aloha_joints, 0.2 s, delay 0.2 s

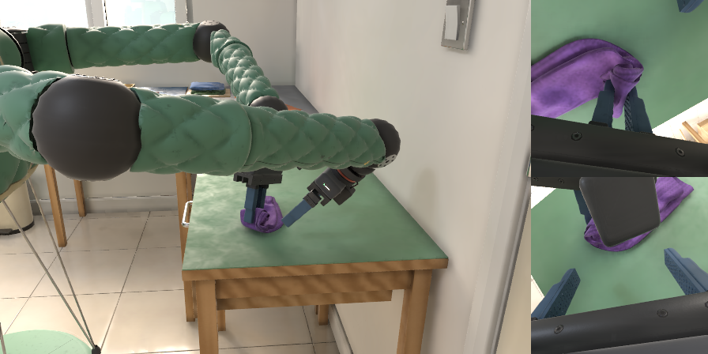R joints 91 40 -103 79 131 -95 -115, 805 -228 835, -58 33 -74, 49 87 0, 106. L joints 94 12 -104 92 106 -67 36, 709 -200 807, -17 -21 -96, -62 -74 27, 14. Torso joints 553. Base. Camera 671 -1067 1220, 7 93 -35, 100 -8 0
[1.637, 0.205, -1.815, 1.603, 1.844, -1.165, 0.620, 0.12, 1.591, 0.703, -1.802, 1.373, 2.291, -1.660, -2.007, 0.97, 0.553, 0.000, 0.000, 0.000]

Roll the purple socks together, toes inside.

[1.508, 0.289, -1.696, 1.564, 2.033, -1.108, 0.456, 0.12, 1.592, 0.704, -1.801, 1.373, 2.292, -1.662, -2.007, 0.97, 0.552, 0.000, 0.000, 0.000]
